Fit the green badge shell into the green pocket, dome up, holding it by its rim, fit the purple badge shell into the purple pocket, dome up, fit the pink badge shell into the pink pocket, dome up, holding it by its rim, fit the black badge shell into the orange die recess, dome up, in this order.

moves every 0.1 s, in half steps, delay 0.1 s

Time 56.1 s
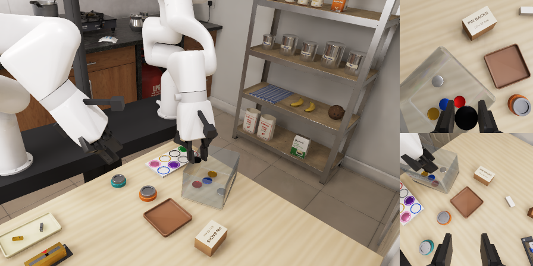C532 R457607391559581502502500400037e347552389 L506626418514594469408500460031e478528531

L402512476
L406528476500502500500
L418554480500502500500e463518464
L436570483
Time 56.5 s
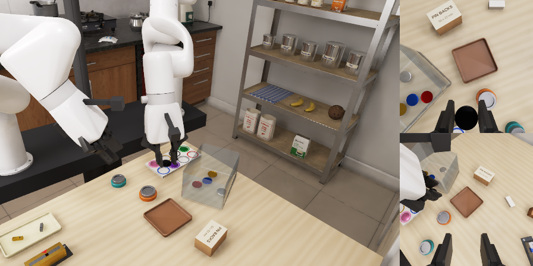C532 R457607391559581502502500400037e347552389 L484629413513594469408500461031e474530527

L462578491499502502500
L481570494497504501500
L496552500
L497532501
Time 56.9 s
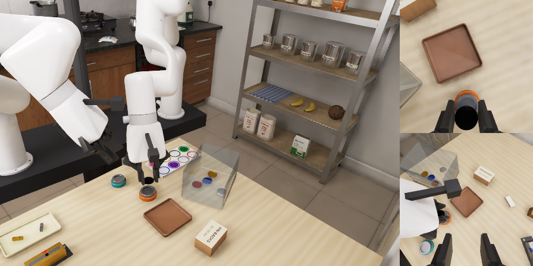C532 R457607391559581501502500400037e347552389 L475643410513594469407500463031e467535518

L501512498
L502508501
hold
hold
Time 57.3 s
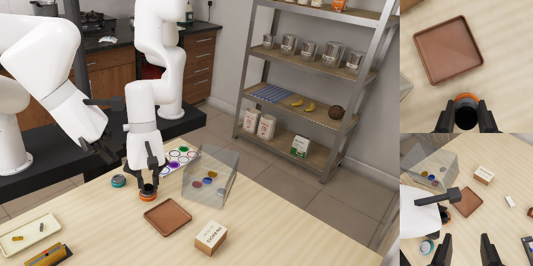C532 R457607391559581502502500400037e347552389 L474648410513594468407500464031e467537516

L501506498
L502510496
L501512498
L500508500
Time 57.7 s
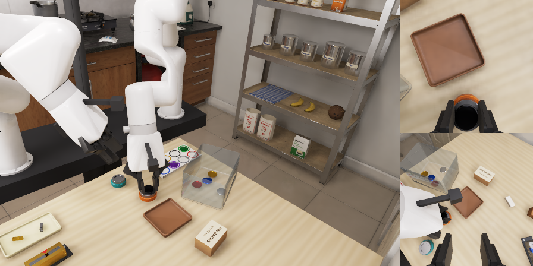C532 R457607391559581502502500400037e347552389 L475650410513594468407500464031e466537515

L500508500
L500506500500500500510
L500502500500500500507
hold
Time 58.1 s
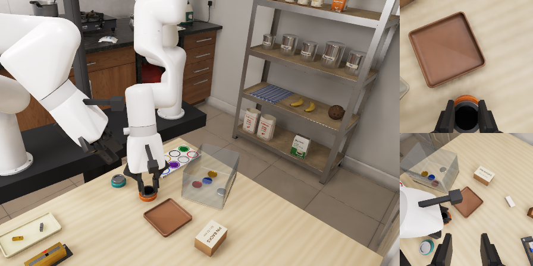C532 R457607391559581502502500400037e347552389 L475651410512594468407500464033e466538514

L500500500
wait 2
L499488502498502499500
L499472506494504499524
L499446513489510499500
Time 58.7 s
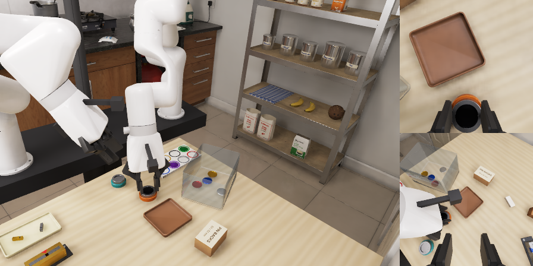C532 R457607391559581502502500400037e347552389 L474649410513594467406500465038e466537515

L502430526486514497500
L501416535484516496500
L498416545484516496500
L500416546482516495500
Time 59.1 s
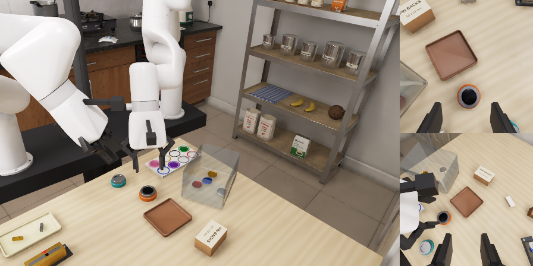C532 R457607391559581502502500400037e347552389 L474634416511589456403499475062e471530528

L500418546484516496500
L500430541486514497500
L501442535488512498500
L502462526494508499500
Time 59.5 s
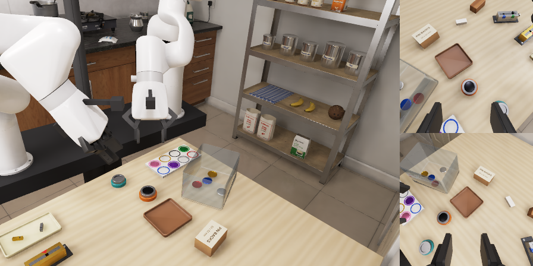C532 R457607391559581502502500400037e346552389 L474617426508582444401499485062e482525547

L499474515496504498500
L501490507
hold
hold
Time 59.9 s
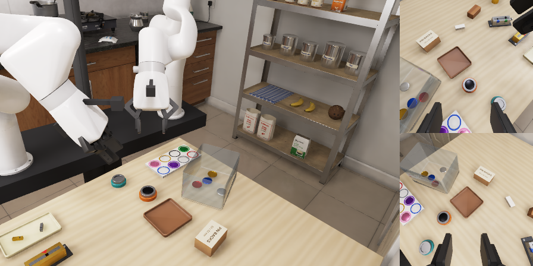C532 R457607391559581502502500400037e347552389 L474613429507581441401500488062e486525555

hold
hold
hold
hold
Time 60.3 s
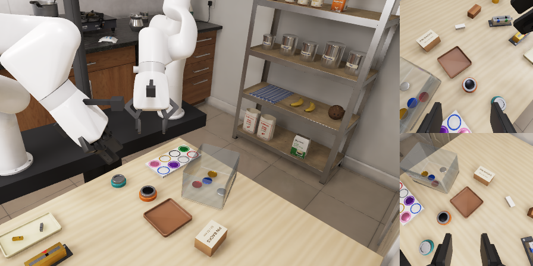C532 R457607391559581502502500400037e347552389 L474613429507581442401500488062e486525555

hold
hold
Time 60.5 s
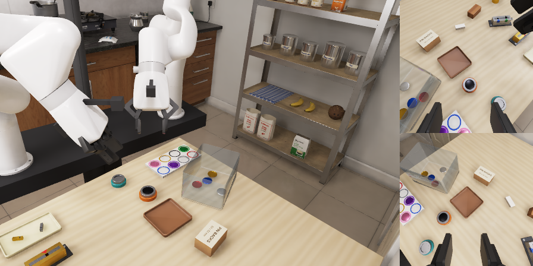C532 R457607391559581502502500400037e347552389 L474613429507581442401500488062e486525555

hold
hold
hold
hold
hold
hold
hold
hold
L500498500
done
